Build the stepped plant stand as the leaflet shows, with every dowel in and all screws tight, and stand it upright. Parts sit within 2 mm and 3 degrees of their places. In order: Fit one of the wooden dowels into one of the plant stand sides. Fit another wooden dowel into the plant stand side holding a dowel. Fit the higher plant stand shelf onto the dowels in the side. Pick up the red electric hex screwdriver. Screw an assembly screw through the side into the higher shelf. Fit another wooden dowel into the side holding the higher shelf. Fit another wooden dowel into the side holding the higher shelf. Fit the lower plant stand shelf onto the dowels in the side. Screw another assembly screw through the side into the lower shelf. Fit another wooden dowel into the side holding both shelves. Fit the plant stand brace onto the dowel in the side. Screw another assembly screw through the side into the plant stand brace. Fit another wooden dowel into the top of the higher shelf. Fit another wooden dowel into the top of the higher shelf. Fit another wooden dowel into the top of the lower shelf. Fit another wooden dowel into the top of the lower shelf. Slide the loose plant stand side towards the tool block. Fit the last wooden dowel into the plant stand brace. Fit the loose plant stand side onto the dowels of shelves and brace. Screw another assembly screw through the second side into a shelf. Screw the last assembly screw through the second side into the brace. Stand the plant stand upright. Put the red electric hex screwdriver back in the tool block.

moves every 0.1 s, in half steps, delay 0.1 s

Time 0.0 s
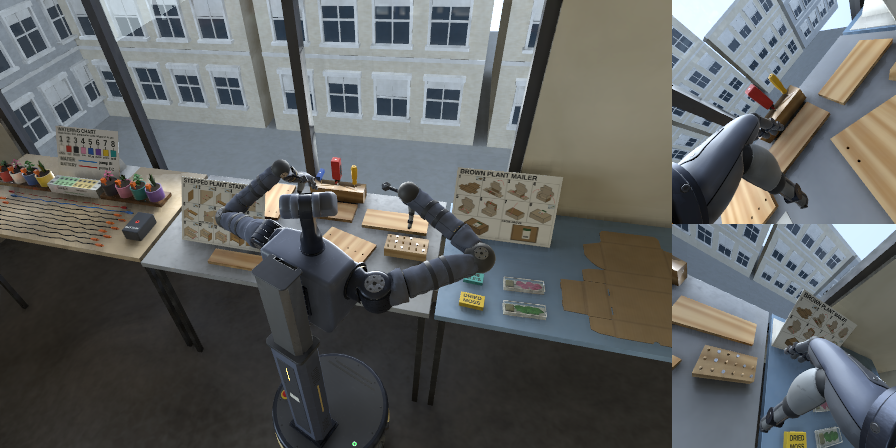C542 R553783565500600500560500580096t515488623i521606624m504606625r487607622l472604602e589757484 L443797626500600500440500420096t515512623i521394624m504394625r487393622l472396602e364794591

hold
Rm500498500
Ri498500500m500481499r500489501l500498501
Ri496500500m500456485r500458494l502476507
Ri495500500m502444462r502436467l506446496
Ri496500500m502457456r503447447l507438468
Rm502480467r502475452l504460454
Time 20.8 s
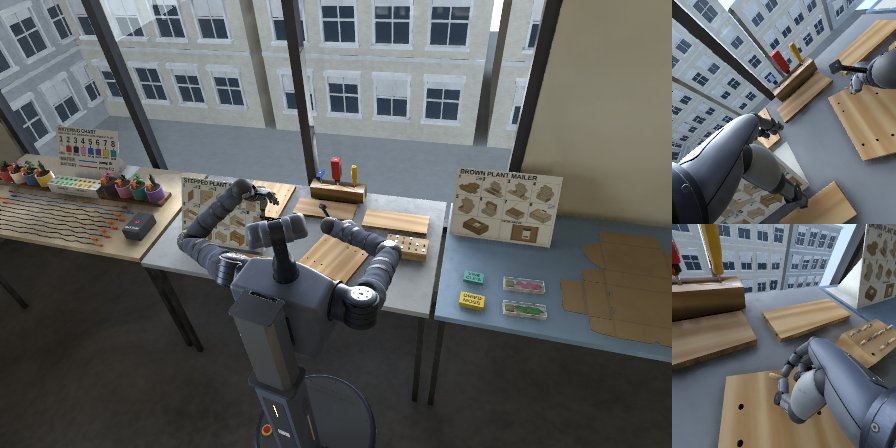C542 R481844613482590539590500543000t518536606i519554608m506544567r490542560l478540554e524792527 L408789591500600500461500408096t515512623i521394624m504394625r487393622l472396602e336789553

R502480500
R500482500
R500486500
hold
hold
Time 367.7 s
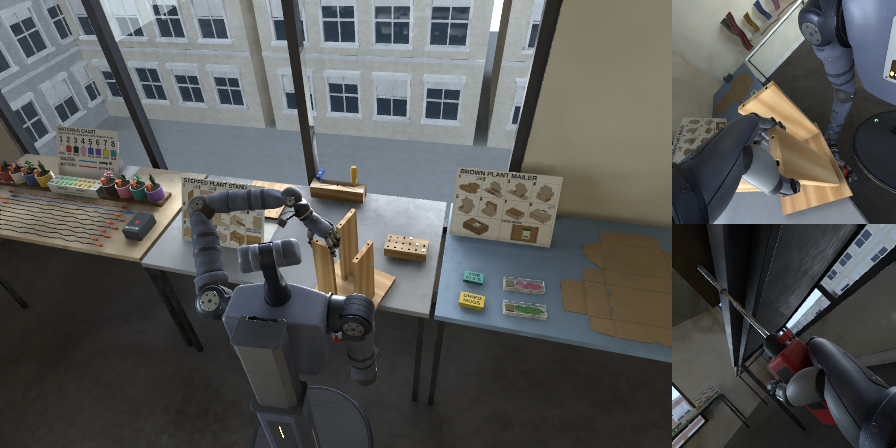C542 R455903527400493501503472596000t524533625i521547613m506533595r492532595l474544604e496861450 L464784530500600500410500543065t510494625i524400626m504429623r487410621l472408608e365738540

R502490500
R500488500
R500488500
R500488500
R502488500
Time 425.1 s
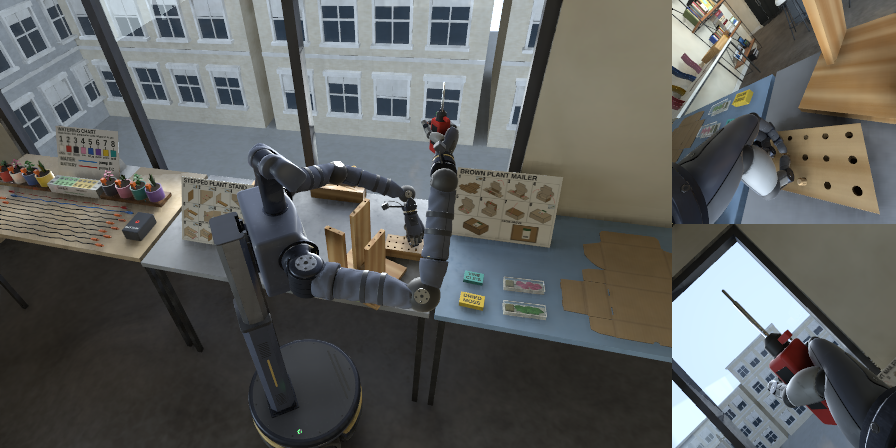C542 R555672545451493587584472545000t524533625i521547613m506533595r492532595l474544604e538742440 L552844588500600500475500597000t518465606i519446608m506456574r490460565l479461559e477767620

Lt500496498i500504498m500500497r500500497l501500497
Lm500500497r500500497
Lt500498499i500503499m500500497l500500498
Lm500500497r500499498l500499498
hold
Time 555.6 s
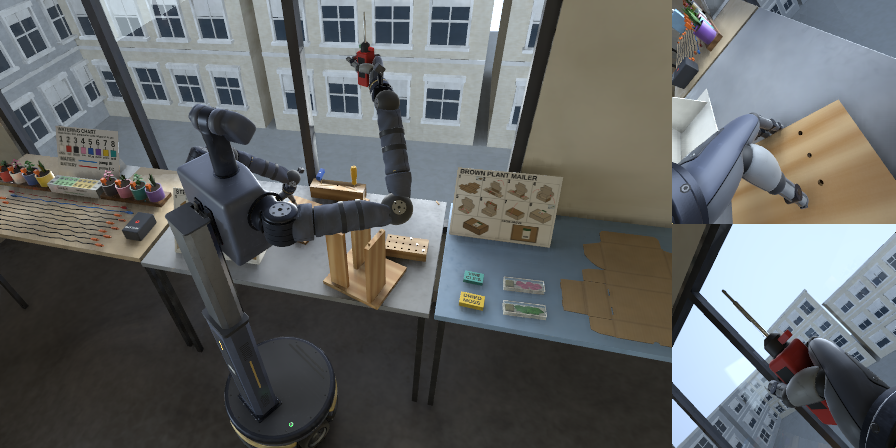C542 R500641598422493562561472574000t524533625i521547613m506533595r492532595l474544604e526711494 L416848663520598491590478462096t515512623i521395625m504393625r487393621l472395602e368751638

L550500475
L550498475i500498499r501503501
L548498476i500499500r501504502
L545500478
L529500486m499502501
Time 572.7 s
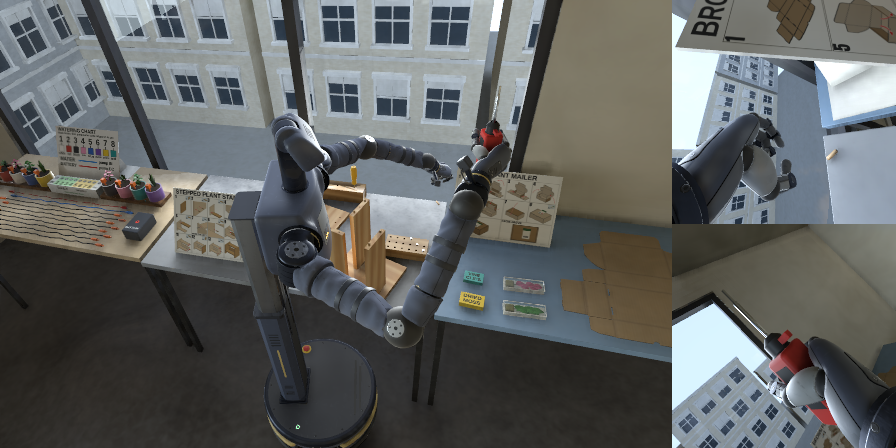C542 R577649490489493599596472508000t524533625i521547613m506533595r492532595l474544604e520718399 L595825668490592538403500474010t517471607i517436608m506457574r491460566l479461560e508743626

hold
hold
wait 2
L496498501
L491498502 B502500499
L487500503 B505500499
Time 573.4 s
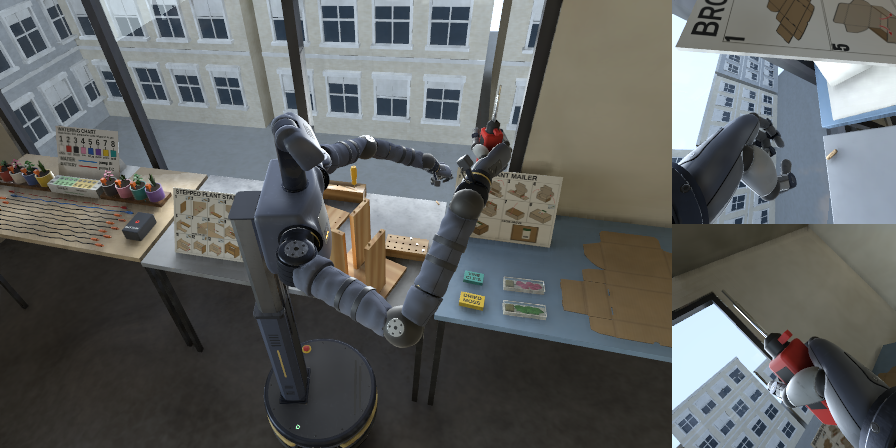C542 R577649489489493599596472508000t524533625i521547613m506533595r492532595l474544604e520718399 L594825669490592538403500474010t517471607i517436608m506457574r491460566l479461560e508742627

R501498498 L485500500 B507500498
L483502502 B509500498
R501500498 L476500504 B510500498
L471500507 B512500497
R496498499 L467498508500498500500 B513500497
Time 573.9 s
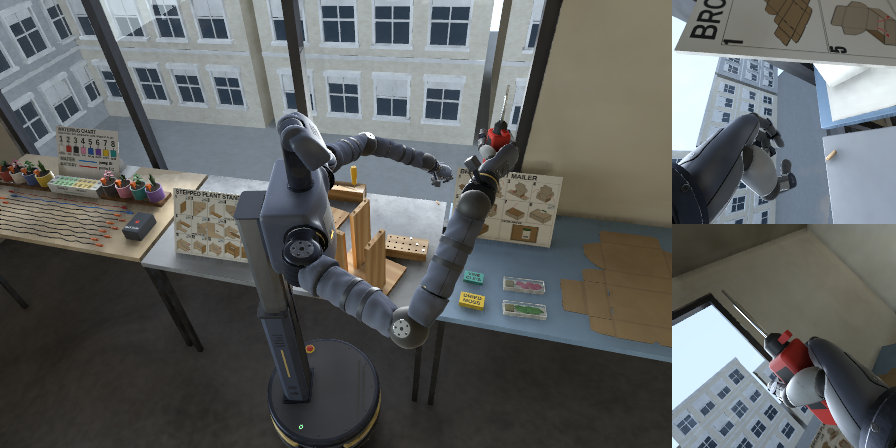C542 R582649488490493599596472507000t524533625i521547613m506533595r492532595l474544604e524718398 L595825668490592538403500475010t517471607i517436608m506457574r491460566l479461560e508740630

R497498497 L465500505 B515500497
L463500507 B515500497
L463500509 B516500496
R501498498498502499500 L461500508500498500500 B516500496
L461500508 B516500496
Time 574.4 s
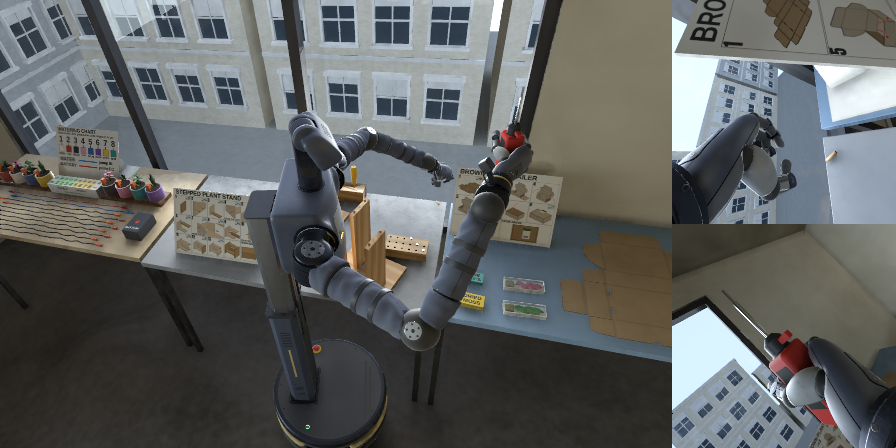C542 R590649485492493599596472506000t524533625i521547613m506533595r492532595l474544604e531718396 L596825668490592538403500475010t517471607i517436608m506457574r491460566l479461560e510737635

L461498509 B515500496
L461498509500498500500 B515500496
R498498501 L463500509 B514500497
L467500510 B513500497
R499498504 L471500509 B511500498
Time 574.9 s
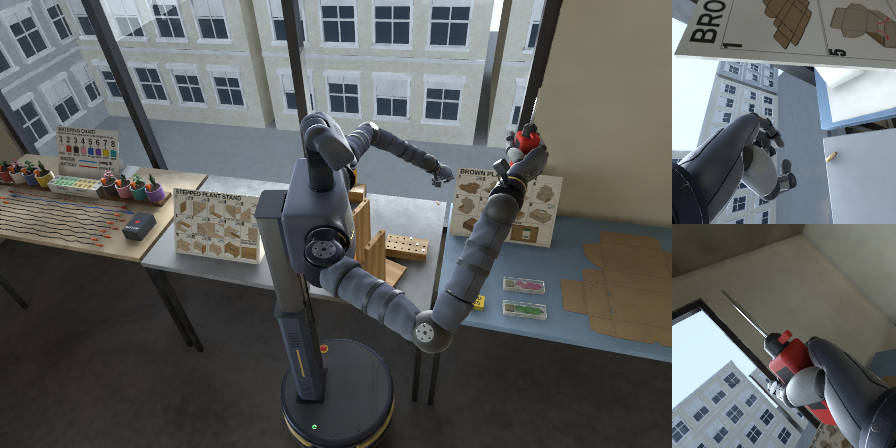C542 R598649483494493600596472504000t524533625i521547613m506533595r492532595l474544604e537718395 L596825668490592538403500475010t517471607i517436608m506457574r491460566l479461560e512733637

L474498506498498500500 B509500498
L478498507 B507500498
L483498504 B506500499
R496498501500498500500 L489498504
L493500503
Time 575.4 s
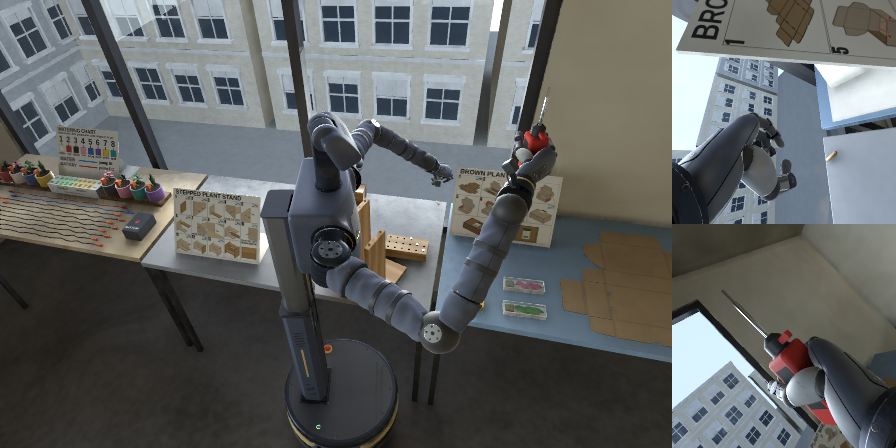C542 R601649482494493600596472504000t524533625i521547613m506533595r492532595l474544604e540718394 L595825668490592538403500475010t517471607i517436608m506457574r491460566l479461560e513732638

R499500504 L495500503
hold
R498498501
hold
hold
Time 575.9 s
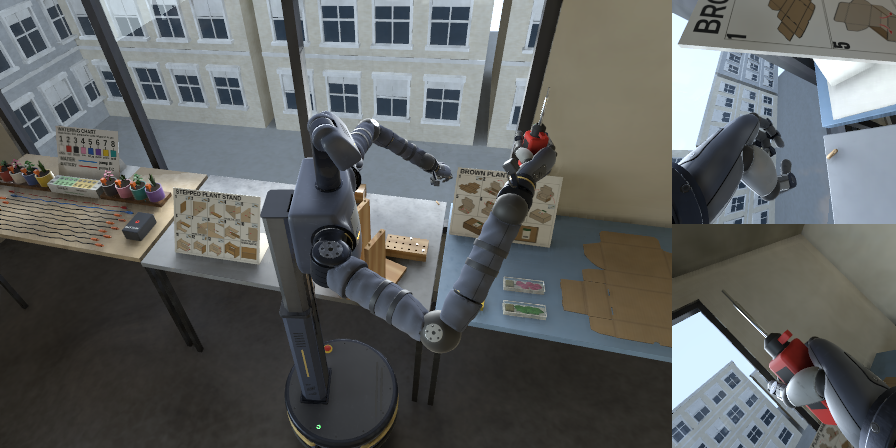C542 R601649483493493599596472504000t524533625i521547613m506533595r492532595l474544604e541718395 L594825669490592537403500474010t517471607i517436608m506457574r491460566l479461560e512731638

L500524500500498500500
L500548500498496500500
L498562500498496500500
L500560500498496500500
L500560498498496500500
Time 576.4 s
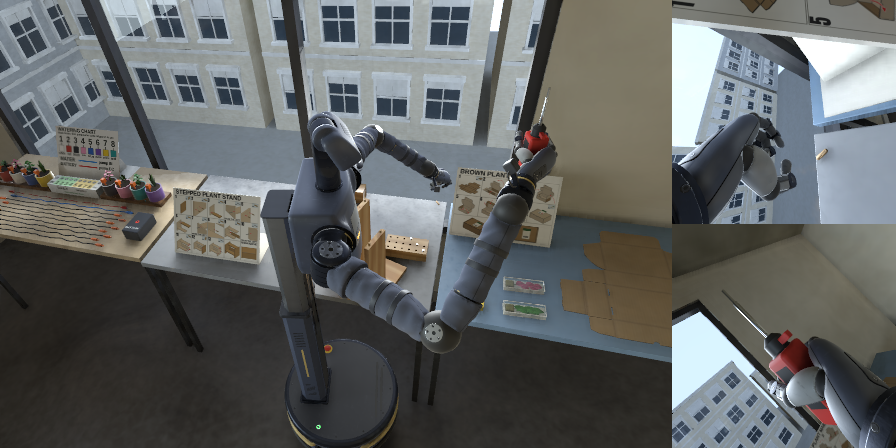C542 R601649483493493600596472504000t524533625i521547613m506533595r492532595l474544604e541718395 L595837669489593536404500472010t517471607i517436608m506457574r491460566l479461560e517739635

L500560498498496500500
L500556498498496500500
L498550500500496500500
L500530500500496498500
hold
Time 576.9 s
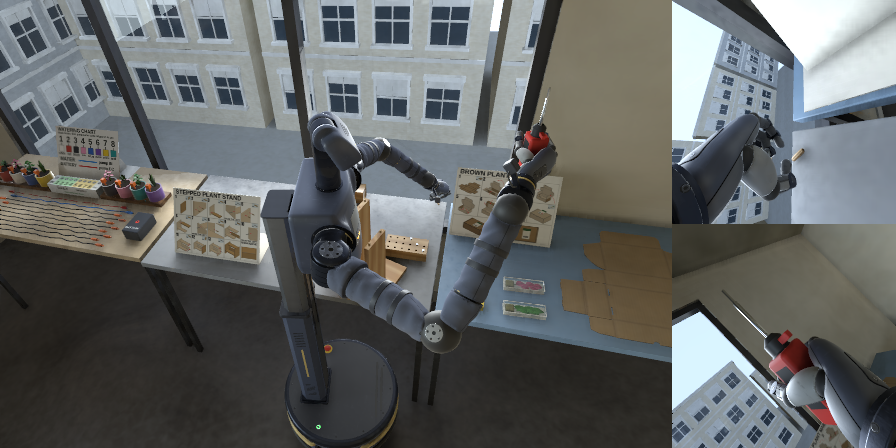C542 R601649483493493600596472504000t524533625i521547613m506533595r492532595l474544604e541718395 L595851668488593534405500468010t517471607i517436608m506457574r491460566l479461560e522749628

hold
hold
L498498500
L498500500
L500510500
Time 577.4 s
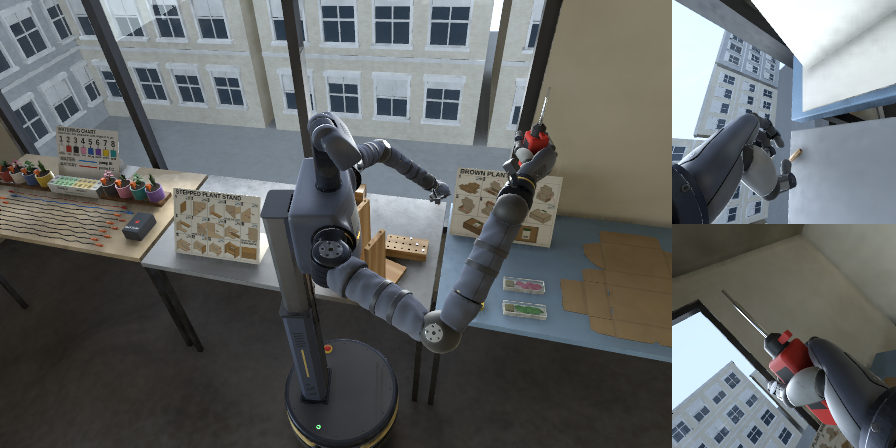C542 R601649483493493599596472504000t524533625i521547613m506533595r492532595l474544604e541718395 L595850668489593534405500468010t517471607i517436608m506457574r491460566l479461560e522749629

L500520500
L500522500500502500500
L500516502
hold
L498502500
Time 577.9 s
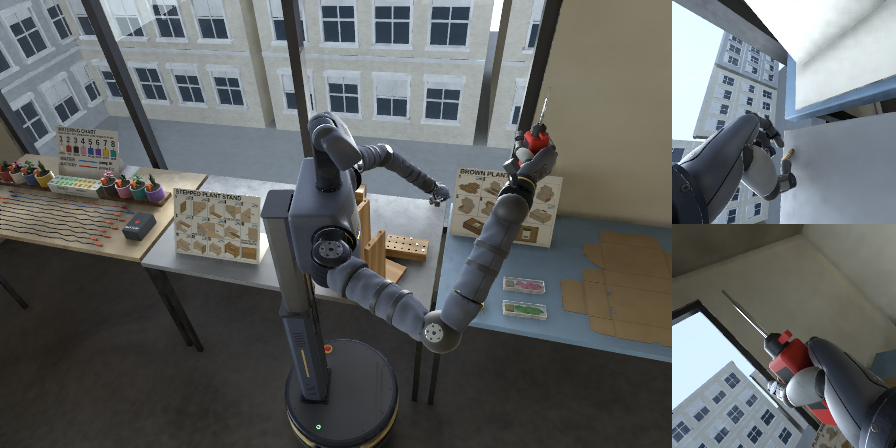C542 R601649483493493599596472504000t524533625i521547613m506533595r492532595l474544604e541718395 L595855668489593534405500469010t517471607i517436608m506457574r491460566l479461560e524753626

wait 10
L500500500
hold
L500502500
hold
hold
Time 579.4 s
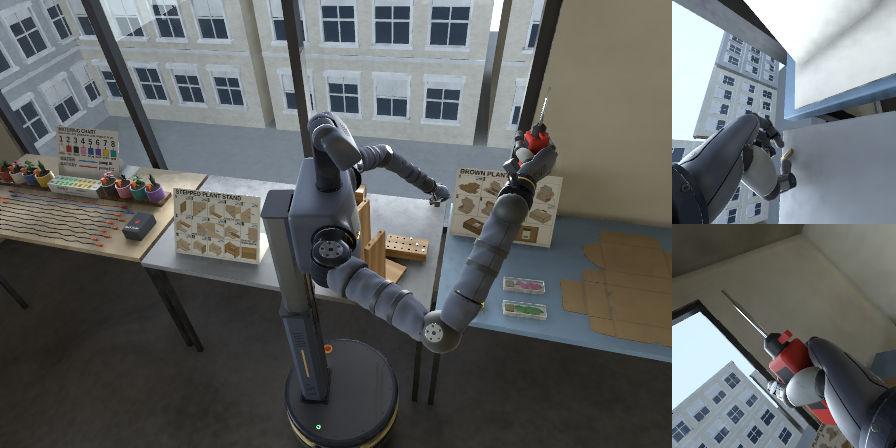C542 R601649483493493599596472504000t524533625i521547613m506533595r492532595l474544604e541718395 L595855668489593534405500469010t517471607i517436608m506457574r491460566l479461560e524754625

hold
L498502500
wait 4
L500500500
L500502500
hold
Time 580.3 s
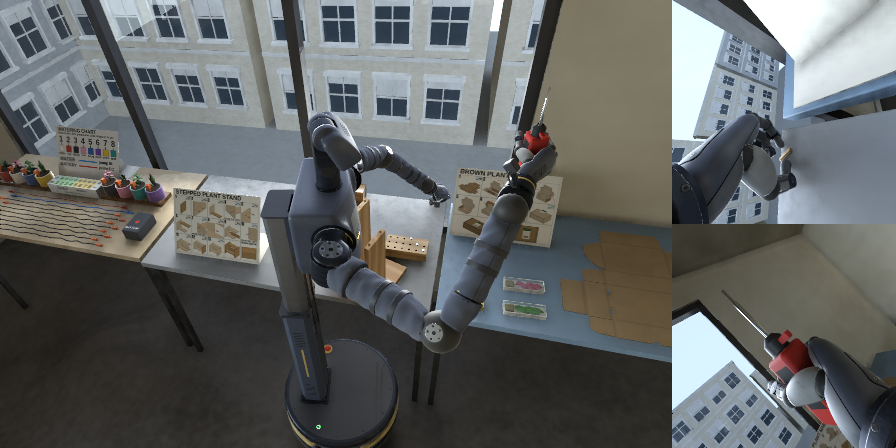C542 R601649483493493599596472504000t524533625i521547613m506533595r492532595l474544604e541718395 L595856668489593534405500469010t517471607i517436608m506457574r491460566l479461560e524754625

L500502500
hold
hold
L498502500
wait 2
L500504500
hold
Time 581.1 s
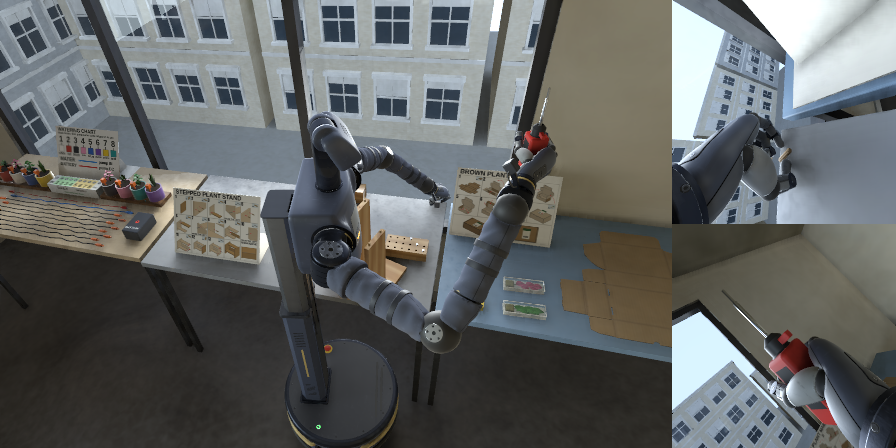C542 R601649483493493599596472504000t524533625i521547613m506533595r492532595l474544604e541718395 L595856668489593534405500469010t517471607i518436607m506457574r491460566l479461560e524755624

L498502500i500499500
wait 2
Lt501500500
hold
L500502500t500495500i500504501
Lt500495500
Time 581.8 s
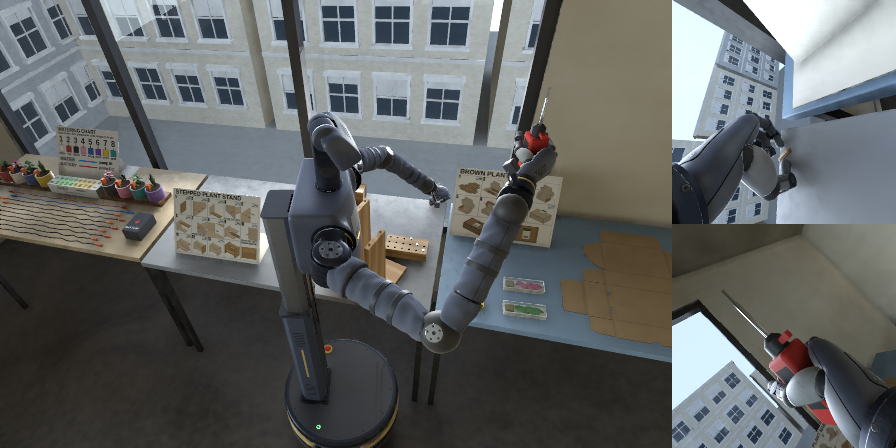C542 R601649483493493599596472504000t524533625i521547613m506533595r492532595l474544604e541718395 L595856668489593534405500469009t517470606i518436607m506457574r491460566l479461560e524754624

Li500504501
Li500505500
Li500505500
Lt500499500i500505500
Lt500498500i500505500
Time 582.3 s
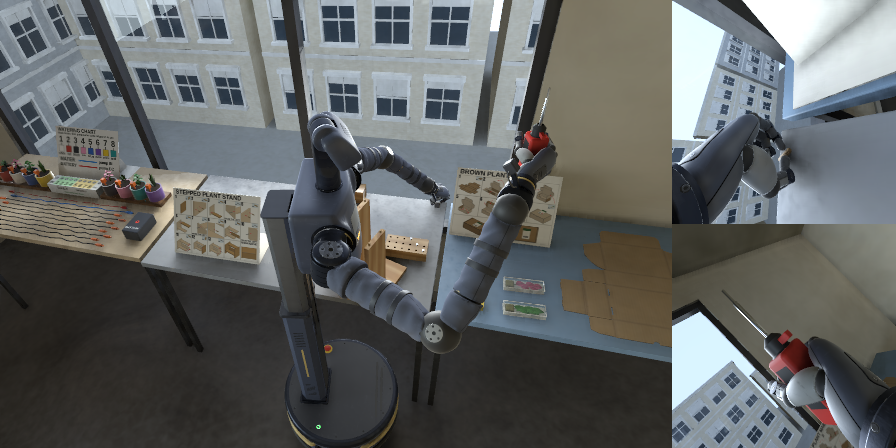C542 R601649483493493599596472504000t524533625i521547613m506533595r492532595l474544604e541718395 L595856668489593534405500469001t517465606i518442607m506457574r491460566l479461560e524754624

Lt500497500i500504501
L498502500i500504501
Lt500497500i500502500
Lt500500499i500502499l500500499
Lt501498497i501503497m500500497r500500497l500500497
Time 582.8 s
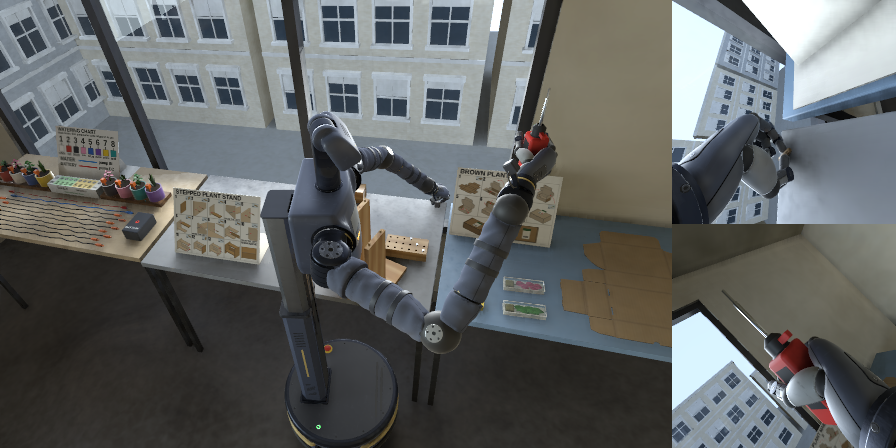C542 R601649482493493599596472504000t524533625i521547613m506533595r492532595l474544604e541718395 L595856668489593534405500469000t517464607i519445608m506457574r491460566l479461560e524754624

hold
Lt501496498i501504498m500500497l501500497
Li500504499m500500497r500500497l501499498
Lm500500497l501499498
Lm500500497r500500497l500500498
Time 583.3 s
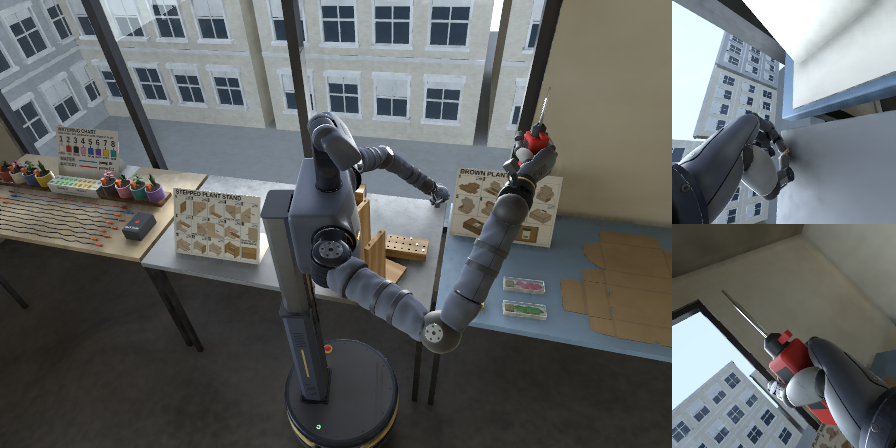C542 R601649482493493599596472504000t524533625i521547613m506533595r492532595l474544604e541718395 L595856668489593534405500469000t518464606i519445607m506456569r491460562l479460556e524754624

Lm500500497r499500497l500500498
hold
Lm500500497r499499498l500499498
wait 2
L498494501
L498486501m500499499r500498499
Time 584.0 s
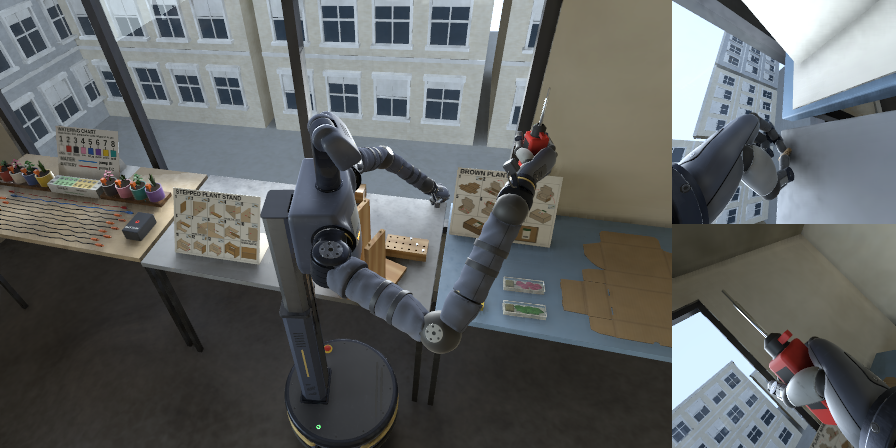C542 R601649483493493599596472504000t524533625i521547613m506533595r492532595l474544604e541718395 L595856668489593534405500469000t518464606i519446608m507456565r490459558l478459553e524754625

L500480502m500499500
L500480500t500497499i500502499m500499501r500499500
L498478500m500500502r500500501l500500501
L499482498m500500503r500501502l500501502
L500488500
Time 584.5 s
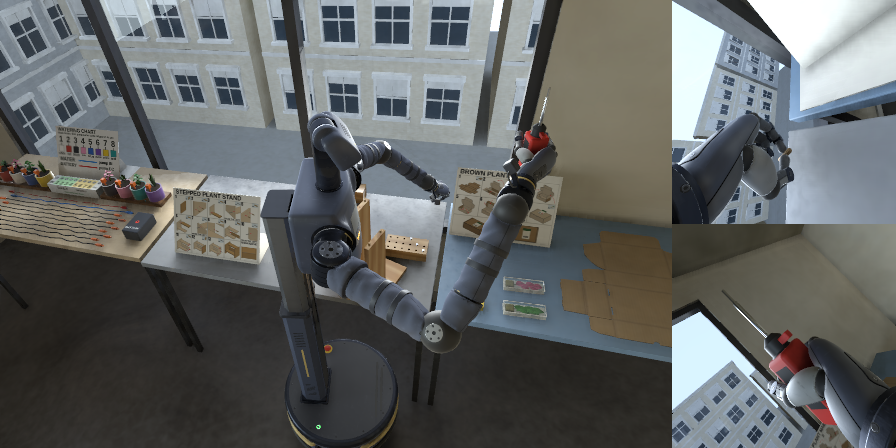C542 R601649483493493599596472504000t524533625i521547613m506533595r492532595l474544604e541718395 L595851668489593534405500469000t517464607i519445608m507456566r490458558l478459553e522750628

L500496500
hold
hold
hold
L478496497498488500500
L459494492496476499500
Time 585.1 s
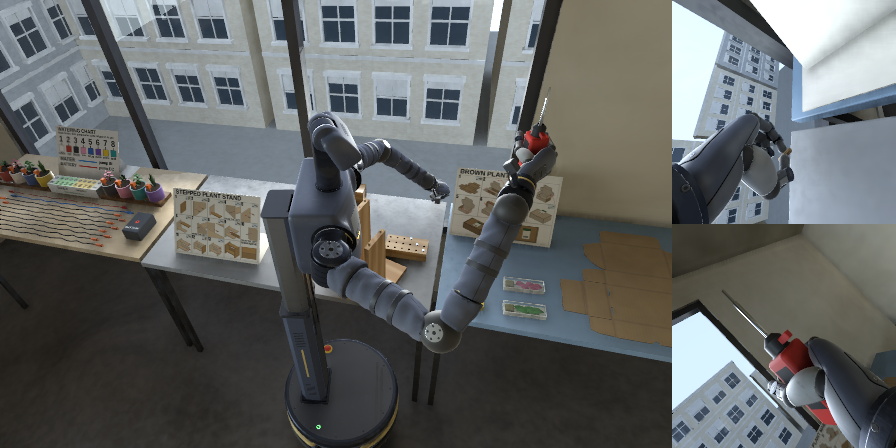C542 R601649483493493599596472504000t524533625i521547613m506533595r492532595l474544604e541718395 L593850668488593533406500466000t517464607i519445608m507456567r490459560l478460554e521749630

L451492491495470497500
L453492489495470497500
L457492490495470497500i500503499
L460494488493468496500
L462494489493468496500
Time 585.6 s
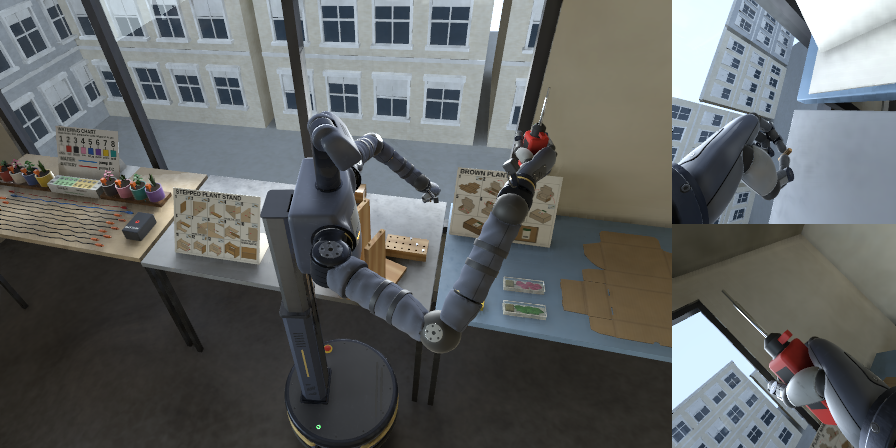C542 R601649483493493599596472504000t524533625i521547613m506533595r492532595l474544604e541718395 L581848665483596524420501441000t517464606i519445608m507456567r490459560l478460554e513744634

L460494486495468497500
L462494487495470497500r500500501
L464494487495470497500
L466494488495468497500
L468496486493468496500
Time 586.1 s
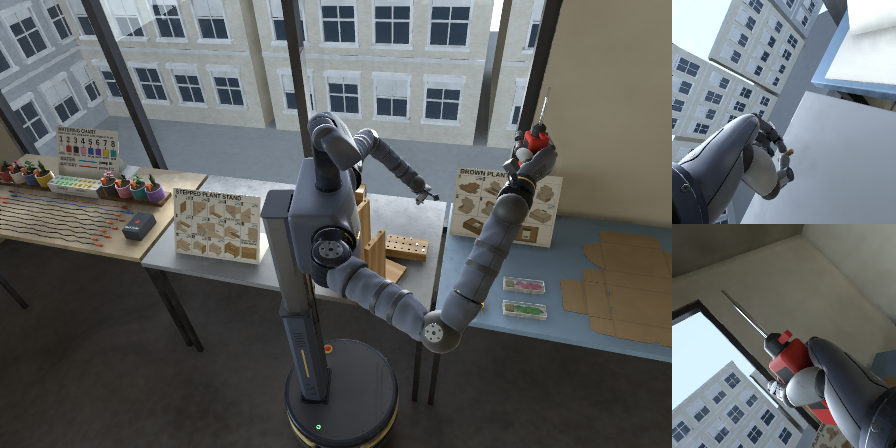C542 R601649483493493599596472504000t524533625i521547613m506533595r492532595l474544604e541718395 L571847661481597514440500420000t517464607i519446608m507456567r490459560l478460554e510741637

L468496488493470496500
L470494489495470497500
L470496487495470497500
L470496487493468496500
L472496487493468496500
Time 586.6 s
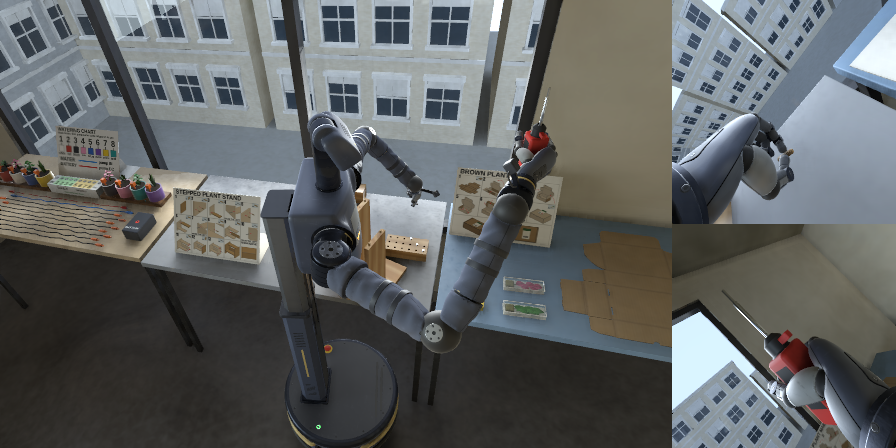C542 R601649483493493599596472504000t524533625i521547613m506533595r492532595l474544604e541718395 L563846657483598503466497406000t517464607i519446608m507456567r490459561l478460554e508738638

L475496486493470496500
L477498486495470497500
L476498488494468499500
L477498486492468498500
L477498486492470498500
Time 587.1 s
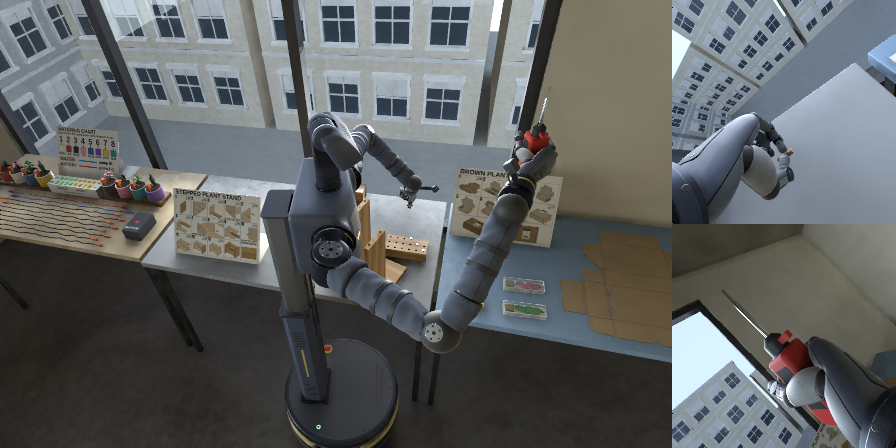C542 R601649483493493599596472504000t524533625i521547613m506533595r492532595l474544604e541718395 L557845653487599492494491401000t517464607i519446608m507456567r490459561l478460554e506737639

L478500487492470498500
L480500487492470498500
L482500488494468499500
L482500488494468501500
L485502486492470500500
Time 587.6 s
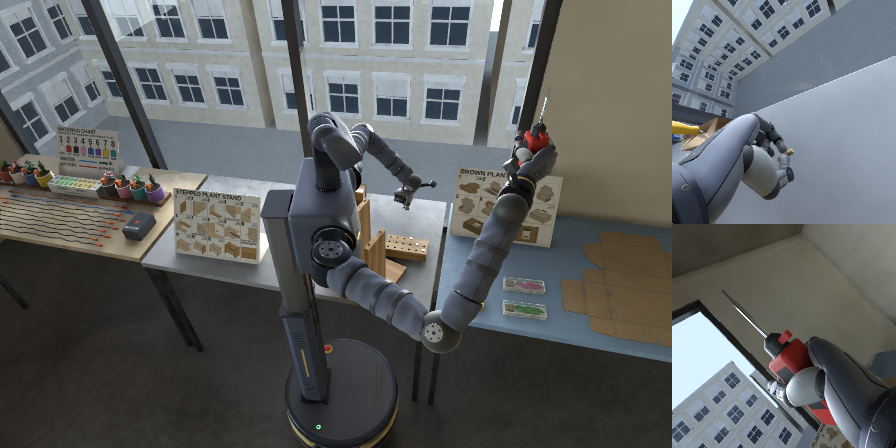C542 R601649483493493599596472504000t524533625i521547613m506533595r492532595l474544604e541718395 L552845649492598483523485404000t517464607i519446608m507456567r490459561l478460554e506736639

L485502486492470500500
L485502486493470503500
L487502487493470503500
L487504487493468503500
L489504487493468504500
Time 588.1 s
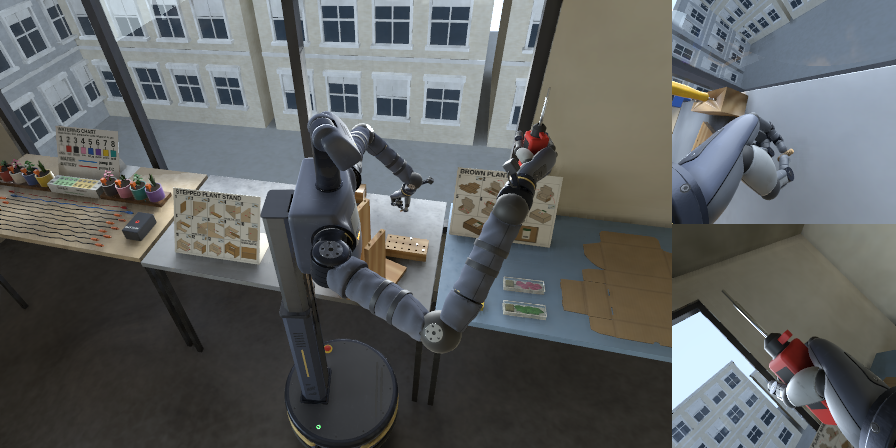C542 R601649483493493599596472504000t524533625i521547613m506533595r492532595l474544604e541718395 L549846645497597475547480414000t517464607i519446608m507456567r490459561l478460554e506736639

L491504488493470504500
L491502488493470504500
L491504488494470507500
L493504486494470509500
L495504486494470509500
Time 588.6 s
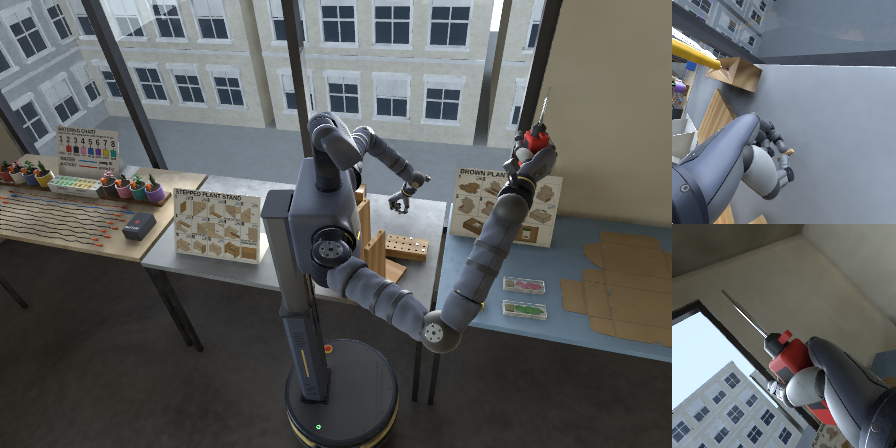C542 R601649483493493599596472504000t524533625i521547613m506533595r492532595l474544604e541718395 L546847641500595469573478435000t517464607i519446608m507456567r490459561l478460554e507740638

L495506488496470509500
L495506488495470511500
L495506488497472512500
L496506489497472514500
L498506489499472514500
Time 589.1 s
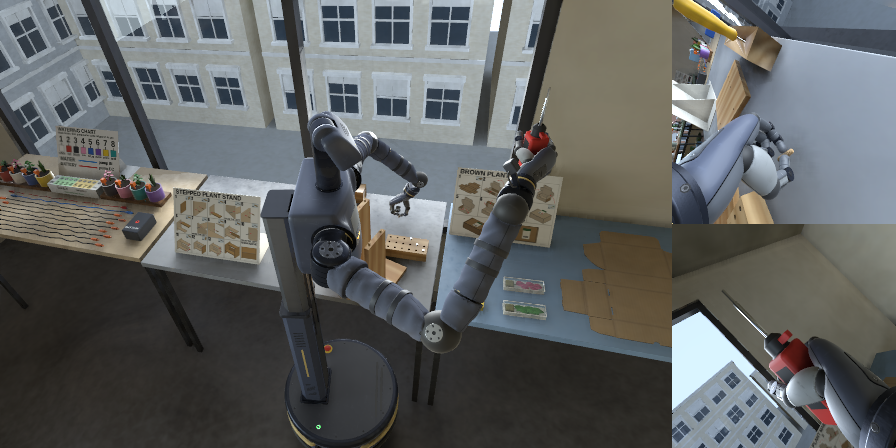C542 R601649483493493600596472504000t524533625i521547613m506533595r492532595l474544604e541718395 L545849638499594465590485458000t517464607i519446608m507456567r490459561l478460554e510745635

L500506490498472516500
L502506490500474516500
L504506493500476516500
L503508495501480515500
L501514496502490509500
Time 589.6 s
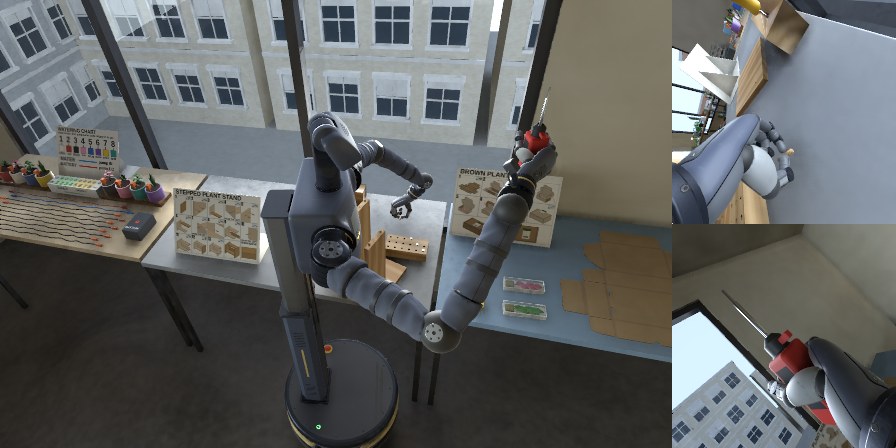C542 R601649483493493600596472504000t524533625i521547613m506533595r492532595l474544604e541718395 L546850635494593464598499480000t517464607i519446608m507456567r490459561l478460554e516753629

L499518498
L498518500
L500516502
L500512500
L500506500
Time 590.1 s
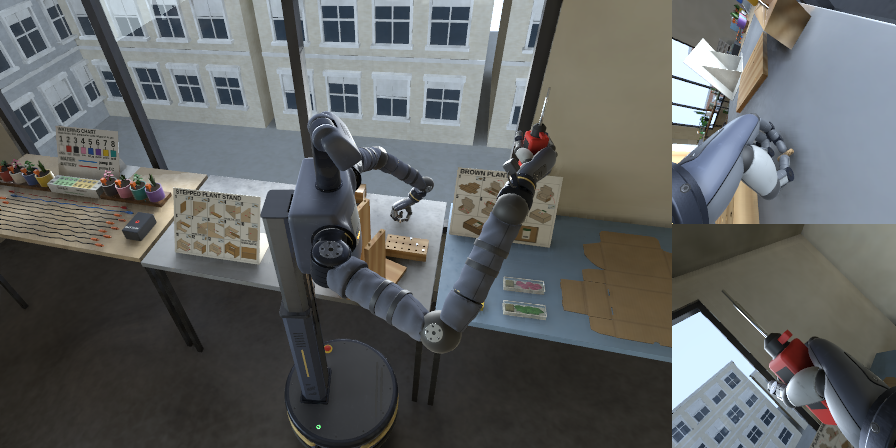C542 R601649483493493600596472504000t524533625i521547613m506533595r492532595l474544604e541718395 L546855635493593465598500481000t517464607i519446608m507456567r490459561l478460554e519756626

hold
L500502500
hold
hold
hold
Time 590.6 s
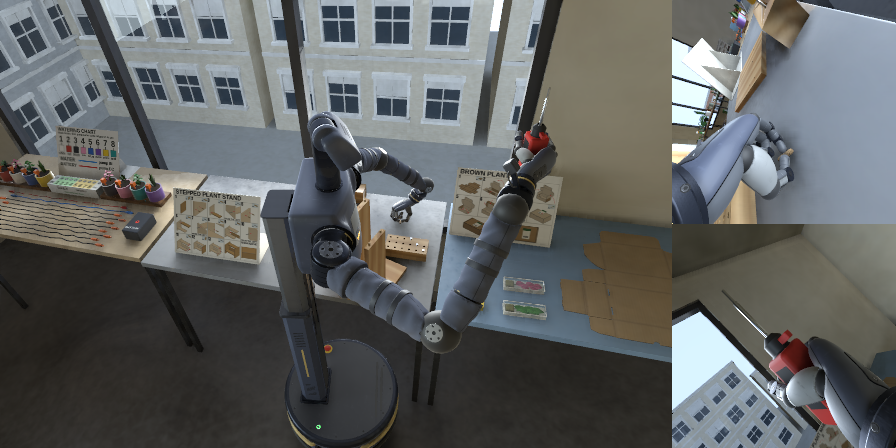C542 R601649483493493599596472504000t524533625i521547613m506533595r492532595l474544604e541718395 L546855635493593465598500481000t517464607i519446608m507456567r490459561l478460554e519757626

hold
L498502500
L498504500
L498504500
hold
hold
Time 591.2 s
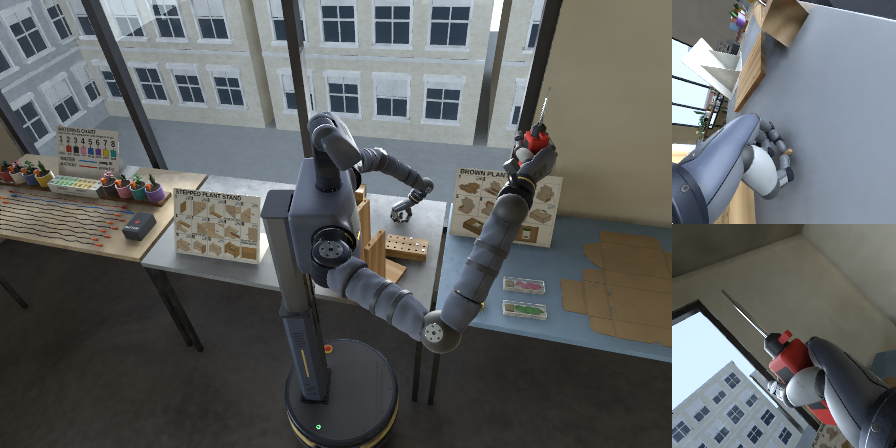C542 R601649483493493599596472504000t524533625i521547613m506533595r492532595l474544604e541718395 L545856635493593465598500481000t517464606i519446608m507456567r490459561l478460554e519757625

Lt500499499
Lt500499500i500501500
Lt500501500i500499500
Lt500502500i500497500
Lt500504500i499496500
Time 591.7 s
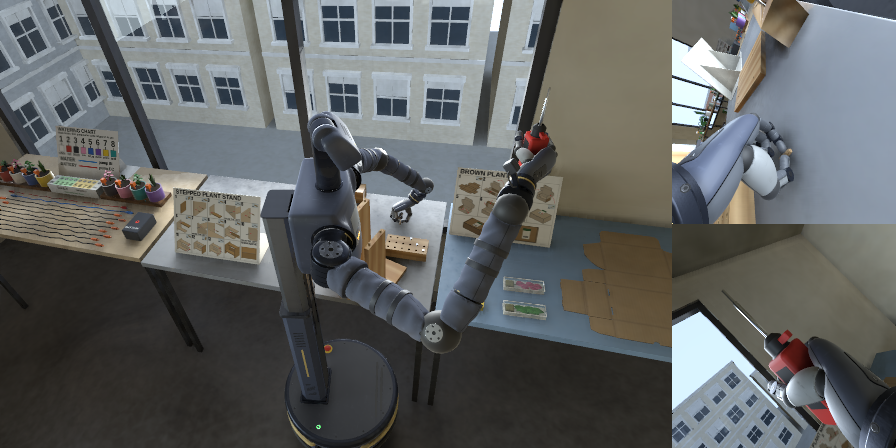C542 R601649483493493599596472504000t524533625i521547613m506533595r492532595l474544604e541718395 L545856635493593465598500481000t517465606i519445608m507456567r490459561l478460554e519757625

Lt500505500i499494500
L500500500t500505501i499492500m500501503r500500502l500500502
Lt500503500m500502504
Lm500501505
Lm500500504r500500502l500500502
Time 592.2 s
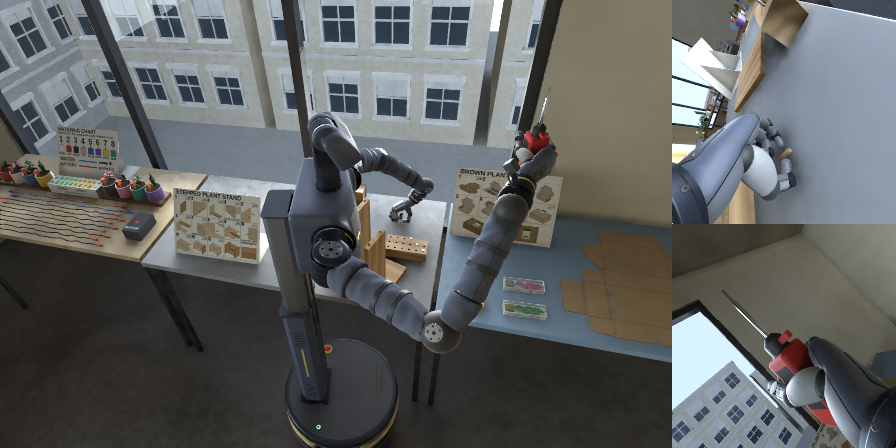C542 R601649483493493599596472504000t524533625i521547613m506533595r492532595l474544604e541718395 L546856635493593465598500481009t517470607i518436608m507457571r490459562l478460556e519757625

Lr500500502
Lr500500502
Lr500500502l501500501
Ll501500501
Lr500501501
Lr500501501l500500501
Ll500501501
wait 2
L497496497513506497500
L493492494524512493500
